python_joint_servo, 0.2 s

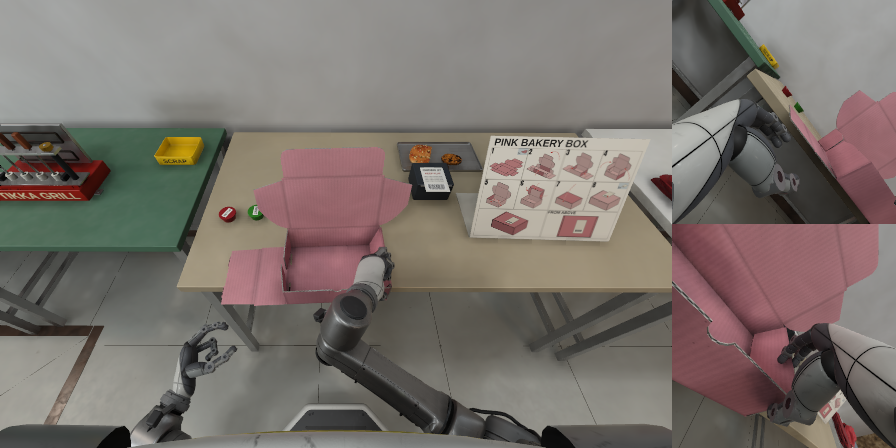R joints 3 9 -56 104 -55 -92 53, 465 -116 76, 25 -50 -83, 94 -9 33, 64, tips 12 11 134, 27 87 135, 3 95 135, -11 44 70. L joints -24 34 -37 85 30 44 80, 348 280 -25, 54 -84 0, -84 -54 1, 49, tips 13 -18 134, 26 -83 136, 7 -84 136, -11 -43 71. Torso joints 819. Base. Head 0 52. Camera 125 2 731, 62 0 -79, 0 -100 0
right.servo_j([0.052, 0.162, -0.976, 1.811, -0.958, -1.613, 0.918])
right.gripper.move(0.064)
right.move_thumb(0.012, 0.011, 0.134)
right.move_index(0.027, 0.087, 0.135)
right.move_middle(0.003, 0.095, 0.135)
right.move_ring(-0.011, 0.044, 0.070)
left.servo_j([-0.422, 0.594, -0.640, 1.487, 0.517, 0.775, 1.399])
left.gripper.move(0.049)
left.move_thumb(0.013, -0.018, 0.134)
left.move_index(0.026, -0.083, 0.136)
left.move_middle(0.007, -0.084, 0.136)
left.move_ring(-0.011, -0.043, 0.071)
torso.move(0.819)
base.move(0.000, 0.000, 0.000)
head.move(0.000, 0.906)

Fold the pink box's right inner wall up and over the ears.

right.servo_j([0.052, 0.162, -0.971, 1.807, -0.937, -1.610, 0.909])
right.gripper.move(0.049)
right.move_thumb(0.012, 0.013, 0.133)
right.move_index(0.026, 0.085, 0.135)
right.move_middle(0.007, 0.090, 0.135)
right.move_ring(-0.011, 0.044, 0.071)
left.servo_j([-0.420, 0.593, -0.641, 1.485, 0.517, 0.774, 1.399])
left.move_thumb(0.014, -0.019, 0.135)
left.move_ring(-0.011, -0.044, 0.071)
